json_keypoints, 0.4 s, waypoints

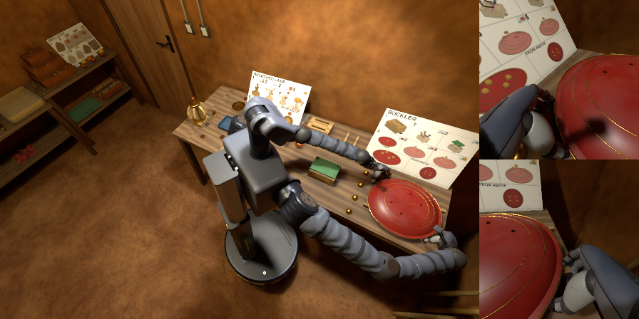R 627 -493 26, 5 46 -89, 99 -12 0, 38, tips 10 13 125, 13 87 126, 6 44 70, -10 40 62, -21 40 56. L 663 -186 24, -5 -46 -88, -100 10 1, 50, tips 9 -3 124, 13 -91 125, 6 -44 69, -10 -41 61, -21 -40 56. Base. Camera -174 -471 1165, 17 57 -80, 89 -44 -12
{"right": {"points": [621.0, -548.1, 132.2, 598.5, -489.3, 26.1, 655.8, -495.9, 25.9], "thumb": [9.6, 12.8, 124.6], "index": [13.0, 87.2, 126.1], "middle": [6.1, 43.7, 70.4], "ring": [-9.8, 40.3, 62.4], "little": [-20.8, 39.5, 56.4]}, "left": {"points": [668.9, -130.8, 130.6, 628.1, -183.0, 24.6, 697.7, -189.7, 24.2], "thumb": [8.6, -2.7, 124.0], "index": [12.5, -91.3, 125.4], "middle": [6.2, -44.0, 69.3], "ring": [-9.5, -41.1, 61.3], "little": [-21.4, -39.7, 55.5]}, "base": [0.0, 0.0, 0.000]}

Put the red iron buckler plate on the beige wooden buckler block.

{"right": {"points": [620.5, -544.1, 168.1, 594.5, -484.4, 62.2, 659.1, -491.5, 62.3], "thumb": [14.8, 4.4, 124.5], "index": [15.2, 89.0, 125.6], "middle": [6.1, 43.8, 66.3], "ring": [-9.8, 40.3, 59.4], "little": [-20.6, 40.2, 53.3]}, "left": {"points": [665.7, -136.9, 168.4, 623.7, -189.7, 62.8, 695.7, -197.3, 62.8], "thumb": [15.0, -1.2, 124.2], "index": [15.1, -92.9, 125.5], "middle": [6.2, -44.0, 70.9], "ring": [-9.5, -40.6, 63.3], "little": [-21.4, -39.2, 57.7]}, "base": [-0.1, 0.0, 0.000]}
